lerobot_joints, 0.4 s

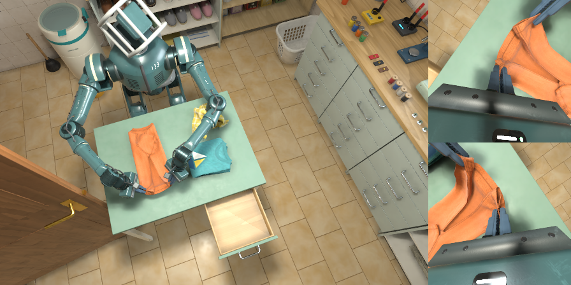R joints 82 31 -79 64 -82 72 -41, 621 -137 885, 16 43 -89, 95 -32 1, 4. L joints 81 16 -78 65 -94 68 -17, 611 5 886, 21 -42 -88, -89 -45 -1, 4. Torso joints 315. Base. Camera 1015 108 2184, -39 10 -92, 26 97 0
{"right_j1.pos": 82.0, "right_j2.pos": 30.8, "right_j3.pos": -78.9, "right_j4.pos": 64.1, "right_j5.pos": -82.1, "right_j6.pos": 71.5, "right_j7.pos": -41.5, "right_grip.pos": 4, "left_j1.pos": 81.1, "left_j2.pos": 16.4, "left_j3.pos": -77.8, "left_j4.pos": 65.2, "left_j5.pos": -94.2, "left_j6.pos": 68.2, "left_j7.pos": -17.2, "left_grip.pos": 4, "t1.pos": 315.4, "forward.pos": 0.0, "left.pos": 0.0, "turn_left.pos": 0.0}

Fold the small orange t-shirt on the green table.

{"right_j1.pos": 82.1, "right_j2.pos": 31.0, "right_j3.pos": -78.8, "right_j4.pos": 64.6, "right_j5.pos": -82.1, "right_j6.pos": 71.7, "right_j7.pos": -41.1, "right_grip.pos": 0, "left_j1.pos": 81.3, "left_j2.pos": 16.2, "left_j3.pos": -77.9, "left_j4.pos": 65.2, "left_j5.pos": -94.1, "left_j6.pos": 68.5, "left_j7.pos": -17.2, "left_grip.pos": 0, "t1.pos": 315.4, "forward.pos": 0.1, "left.pos": 0.1, "turn_left.pos": 0.0}
